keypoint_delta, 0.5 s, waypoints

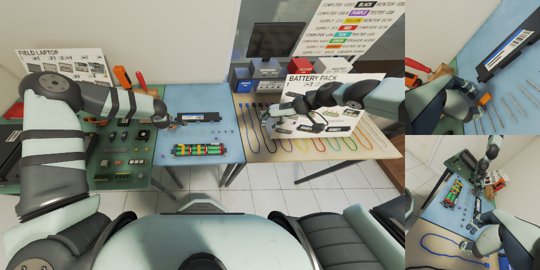R 269 443 322, -1 100 -1, -94 -1 34, 24, tips 13 21 104, 20 57 105, 5 57 105, -8 34 56. L -164 578 414, 1 100 0, 23 0 -97, 23, tips 13 -22 104, 20 -57 105, 5 -57 105, -8 -34 55. Base. Head 0 58. Camera 608, 0 85 53, 100 0 0

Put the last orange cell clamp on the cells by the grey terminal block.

R500500500496500501504500498t500501500i500500500m500500500r500500500 L501514500499500496497500505t500500500i500500500m500500500r500500500 B500500500
